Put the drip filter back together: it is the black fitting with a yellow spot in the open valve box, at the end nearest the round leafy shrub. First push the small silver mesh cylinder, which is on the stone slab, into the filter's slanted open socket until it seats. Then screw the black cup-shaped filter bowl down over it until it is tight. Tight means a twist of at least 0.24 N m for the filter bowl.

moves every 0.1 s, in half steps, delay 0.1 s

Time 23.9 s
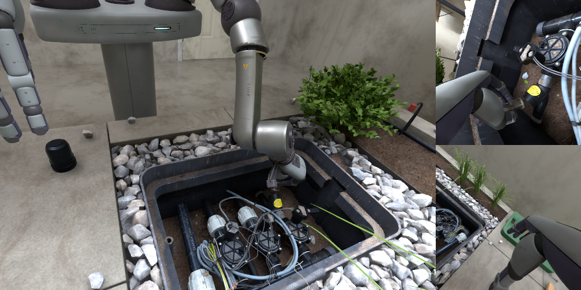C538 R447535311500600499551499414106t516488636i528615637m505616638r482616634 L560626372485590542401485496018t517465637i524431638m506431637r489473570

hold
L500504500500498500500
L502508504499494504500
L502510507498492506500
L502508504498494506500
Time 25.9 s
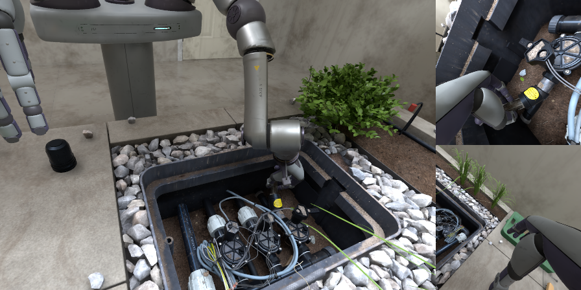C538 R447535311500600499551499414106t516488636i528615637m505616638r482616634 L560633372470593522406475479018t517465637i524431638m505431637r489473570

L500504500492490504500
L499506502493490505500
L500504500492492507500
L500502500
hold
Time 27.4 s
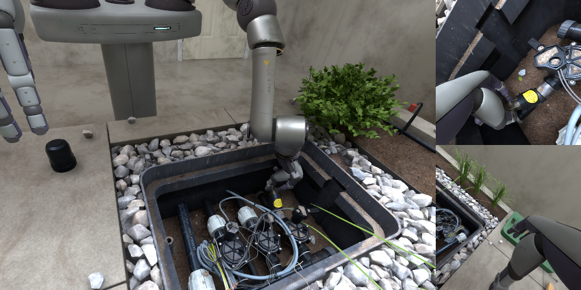C538 R447535311500600499551499414106t516488636i528615637m506616638r482616634 L559635371464593508410468471017t516465637i524432637m506432637r489473570

L499502494
L499502494
hold
L499502494
hold
hold
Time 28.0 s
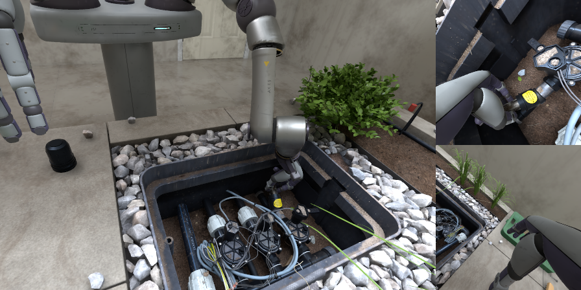C538 R447535311500600499551499414106t516488636i528615637m506616638r482616634 L559635371464593507410467471017t516466637i524432637m506432637r489473570

L500500497
L499498502
L498498503
hold
L499498502
hold
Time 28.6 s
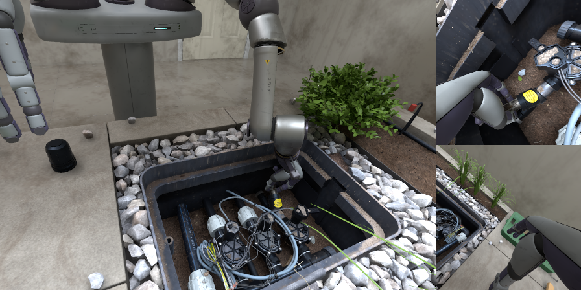C538 R447535311500600499551499414106t516488636i528615637m506616638r482616634 L559635371464593507410467471017t517465637i524432638m506432637r489473570

hold
L500500500500500500500
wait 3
Lt502478492i499512496m500510496
Lt501490498i500505499m500504499
Lt500501500i500499500m500499500
Lt500501500i500499500
Lt500501500i500498500m500498500
Lt500502500i500498500m500498500
Lt500504500i500496500m500496500r500500501
Lt500507499i501494500m500494500r500499509
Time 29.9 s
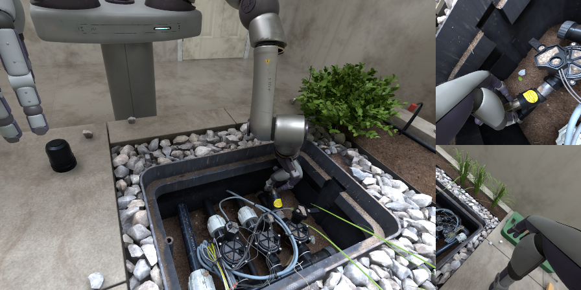C538 R447535311500600499551499414106t516488636i528615637m505616638r482616634 L559635371464593507410467471025t517469637i524428638m506428638r489473571

Lt500505499r500499511
Lr500498513
Lr500498509
L501492498r500498506
L504482495r500499503
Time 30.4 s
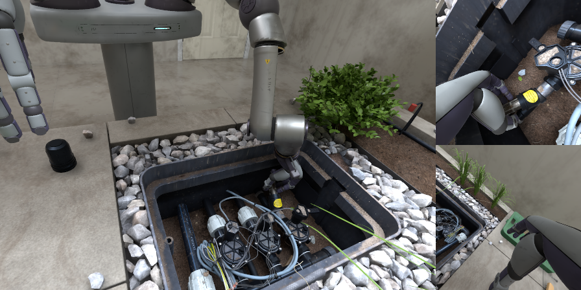C538 R447535311500600499551499414106t516488636i528615637m506616638r482616634 L559635372464593507410467471034t517474636i525423638m506423638r489471585

L507470491503500500500r500499502
L507464488
L493458477499498502500
L472456468499494504500
L453452460495490509500
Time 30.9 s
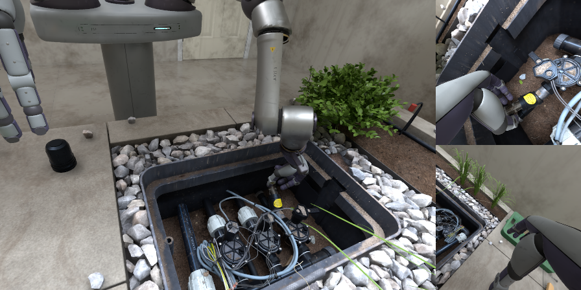C538 R447535311500600499551499414106t516488636i528615637m505616638r482616634 L558624366463593506411466469034t517474636i525423638m505423638r489469588

L439448454490488515500
L433446456487484520500
L426448461487480523500
L428452468488476524500
L430454472490472525500t500502500i500498500m500497500
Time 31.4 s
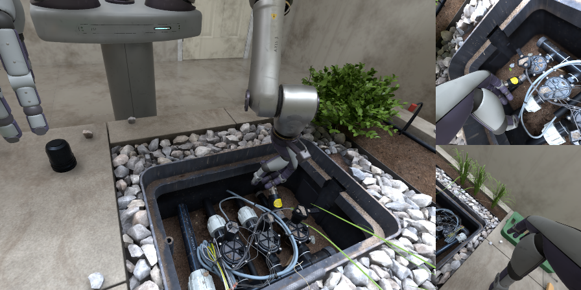C538 R447535311500600499551499414106t516488636i528615637m506616638r482616634 L538610354448585488425448460034t517474636i525423638m505423638r489469588

L432456476491472524500t500508500i501492500m500492500
L433456475493472525500t500513500i501487500m500487500
L433456477494472526500t500515500i501486500m500486500
L434456480494472526500
L435458482494472526500
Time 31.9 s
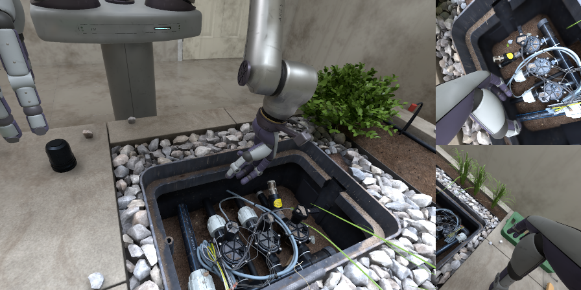C538 R447535311500600499551499414106t516488636i528615637m505616638r482616634 L519597347436570467451430447065t517489636i526408638m506408638r489469588

L434460483497474526500
L434462486499474527500
L435466489502474527500
L437470493504474527500
L437474498506474528500
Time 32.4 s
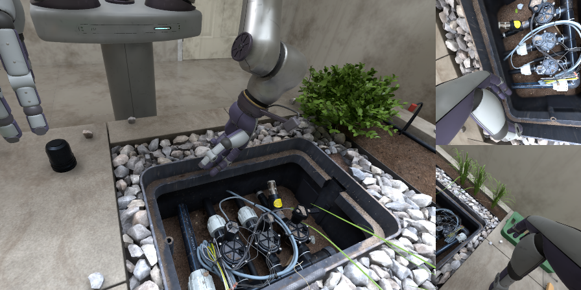C538 R447535311500600499551499414106t516488636i528615637m506616638r482616634 L501587342432554450484423439068t517491636i526407638m505406638r489469588

L439478500506474528500
L439484502509474527500
L438488507512476527500
L438492510513476526500
L438496510513476526500
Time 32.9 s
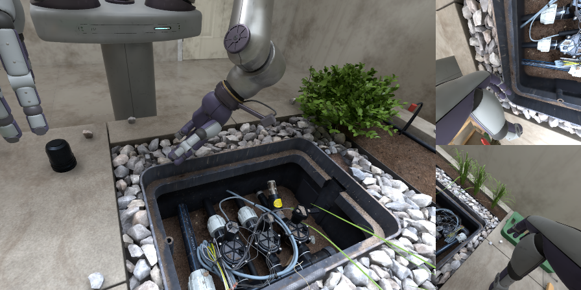C538 R447535311500600499551499414106t516488636i528615637m505616638r482616634 L484582343435543437518429432068t517491636i526407638m505406638r489469588

L438498510514478527500
L439500512517480527500
L440500514517480527500
L440500514517480527500
L440502514518480525500
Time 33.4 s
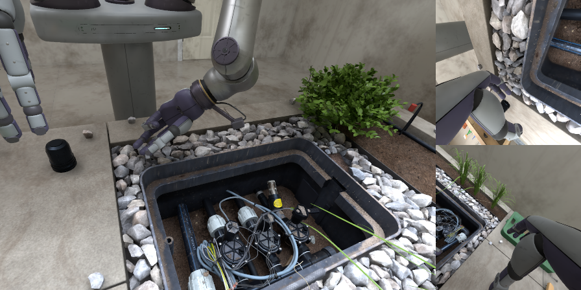C538 R447535311500600499551499414106t516488636i528615637m505616638r482616634 L467581346439537430548448430068t517491636i526407638m505406638r489469588

L439504512518480525500
L439504512518480525500
L439504515518480525500
L442504515518480525500
L440508514520482523500
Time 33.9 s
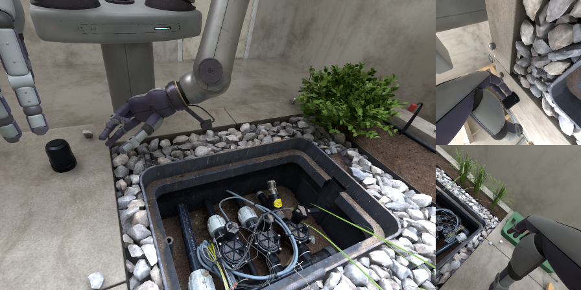C538 R447535311500600499551499414106t516488636i528615637m505616638r482616634 L452582349444537426569471434068t517491636i526407638m506406638r489469588

L440508514520482523500
L442510515518484522500
L446512513515486517500
L452512512510488513500
L460512509508490509500
